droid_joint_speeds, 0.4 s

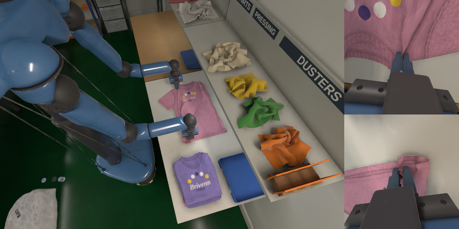R joints -1 12 77 0 -86 94, 525 -204 15, 7 1 -100, -100 4 -7, 11. L joints 1 16 73 0 -83 -91, 546 219 15, 8 -1 -100, -100 0 -8, 4. Torso joints 760. Base. Camera 348 -592 1002, 9 50 -86, 97 -23 -3

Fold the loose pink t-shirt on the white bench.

[-0.01, 0.00, 0.00, -0.02, 0.00, 0.01, 0.95, 0.00, 0.00, 0.00, 0.00, 0.00, 0.00, 0.94, 0.000, 0.000, 0.000, 0.000]
